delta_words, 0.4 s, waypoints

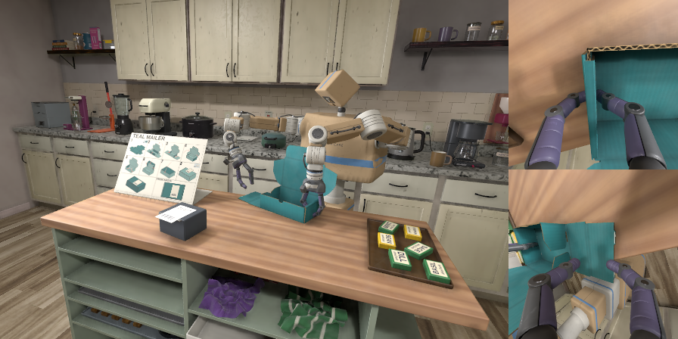R -16 405 1203, 40 81 -43, -54 59 60, 40, tips 0 -29 146, 0 28 147. L 242 445 982, 3 100 4, -77 0 64, 2, tips 0 9 145, 0 -10 146. Base. Camera 468, 1 27 96, 100 -3 0

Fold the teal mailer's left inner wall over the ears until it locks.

R down 26 away 1 close 1t500500500i500500500 L down 2 close 2t500473482i500540471 B500500500
